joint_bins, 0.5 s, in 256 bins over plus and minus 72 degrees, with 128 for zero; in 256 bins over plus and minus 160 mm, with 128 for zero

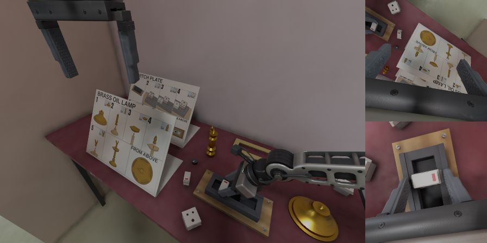R joints 88 37 -121 103 -98 29 -3, 440 -67 60, 17 47 -87, 94 -34 0, 57. L joints 154 45 -119 104 135 -100 51, 346 208 460, 0 0 -100, 0 100 0, 110. Torso joints 456. Base. Head 12 36. Camera 125 18 544, 79 17 -59, 21 -98 0

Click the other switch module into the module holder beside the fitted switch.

128 125 141 138 100 154 187 132 128 128 128 127 128 128 128 255 127 128 128 128 128 128
